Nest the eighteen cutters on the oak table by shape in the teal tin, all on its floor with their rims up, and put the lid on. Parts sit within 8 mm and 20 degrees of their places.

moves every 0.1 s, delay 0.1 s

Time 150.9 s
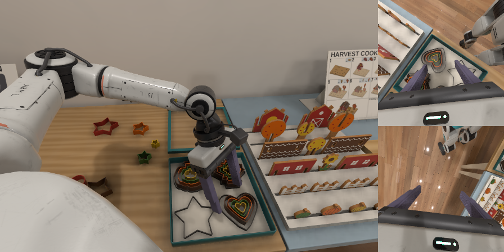C540 R610549214500600500473500596128e609516147 L525611316528593474436498423090e432536340 E540540

L432501507502493508500
L433501508502492508500
L433501508502492507500
L432501508503492507500
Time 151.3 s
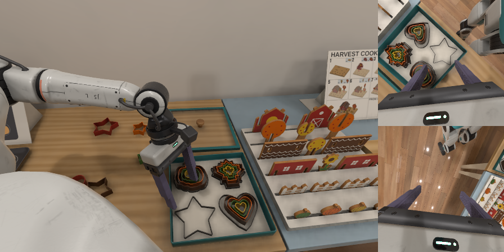C540 R610549214500600500473500596128e609516147 L495610319521596481446495416090e407535327 E540540

L432501508503492508500
Re500500500 L432500508503491508500e462502447
L432500508503491507500e467503443
L432501507503492507500e473502442
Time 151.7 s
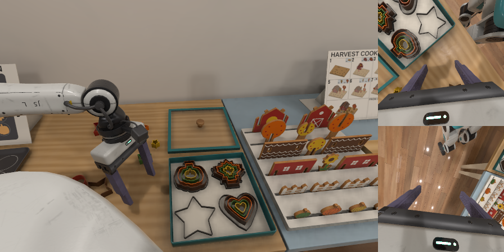C540 R610549214500600500473500596128e609516147 L466610323514598488458495409090e386535305 E540540

L431501508503492507500
L432501509504492507500
L434501508504492507500e491496452
L438500507504492506500e495498459
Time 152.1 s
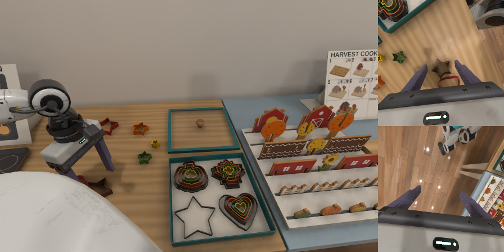C540 R610549214500600500473500596128e609516147 L436611326507600494471497404090e377534279 E540540

L449500506503493505500e498498470
L468500504502496503500
L484502503501498502500
L494505502
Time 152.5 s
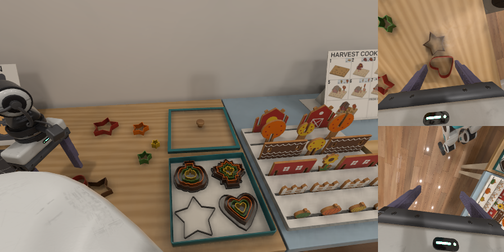C540 R610549214500600500473500596128e609516147 L415611328501600499480500402090e375534265 E540540

L498507500
L500507500
L500506500
L500503500
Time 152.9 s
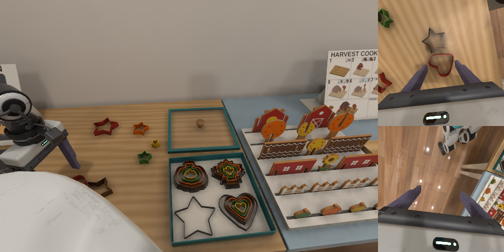C540 R610549214500600500473500596128e609516147 L413613329500600500481500402090e375533265 E540540

hold
hold
L500502500500500500521
L500504500
L499506500501500500500
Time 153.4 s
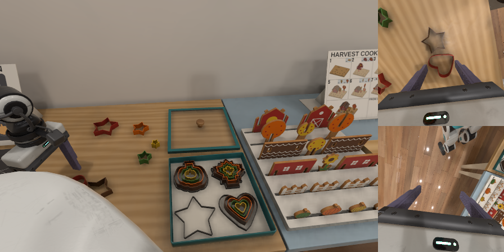C540 R610549214500600500473500596128e609516147 L413614329500600499481499402090e375533265 E540540

L499508500
L499510499
L500512500e499503502
L500512500e499504502
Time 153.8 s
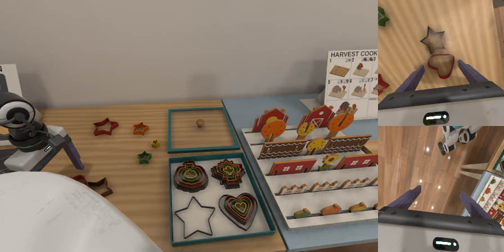C540 R610549214500600500473500596128e609516147 L413618329500600500481500402111e375533265 E540540

L500511500e499502502
L500510500e499501502
Re500499500 L500508500e500502502
L500505500
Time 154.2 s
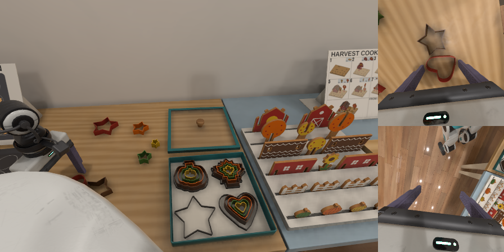C540 R610548214500600500473500596128e609516148 L413622329500600500481500402111e375534267 E540540

L500503500
hold
L500500500
hold
hold
L500500500500500500478
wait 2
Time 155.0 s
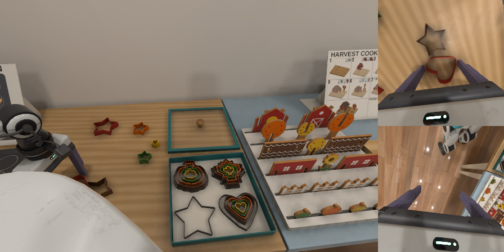C540 R610549214500600500473500596128e609516147 L413624329500600500481500402111e375535267 E540540

hold
hold
hold
L500497500500500500492
L500493500
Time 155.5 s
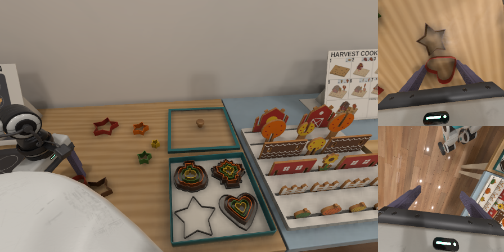C540 R610549214500600500473500596128e609516147 L413624329500600500481500402096e375535267 E540540

L500484499
L502472499e499498493
L511469499500501500500
L525474498500502500500
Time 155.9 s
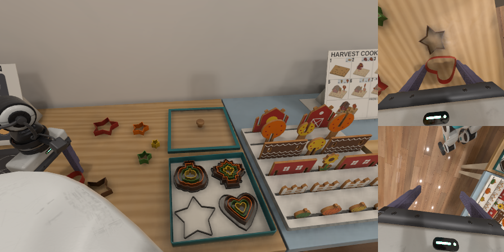C540 R610549214500600500473500596128e609516147 L413617328500600501481501402096e375534265 E540540

L542483496499503500500
L557493494499503500500e503503543
L565499493500504500500e508505555
L567500493500505499500e517504563
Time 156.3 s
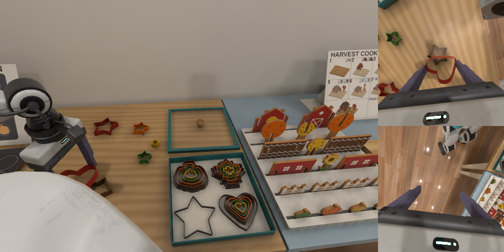C540 R610549214500600500473500596128e609516147 L431609327499600500477500403096e376534276 E540540

L567500493500504499500e525502570
L567500493500504499500e537501574
L568500492499504499500
L568500493499504499500
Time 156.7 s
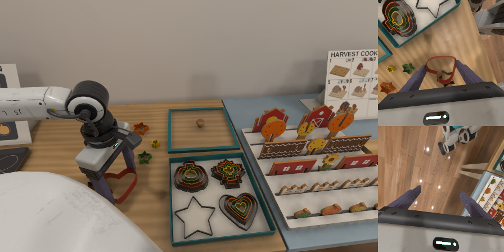C540 R610549214500600500473500596128e609516147 L460609323499600501471500404096e388535307 E540540

L568500493500504499500
Re500500500 L568500493500504499500e570498548
L568500493500504499500e572496538
L568500494500504498500
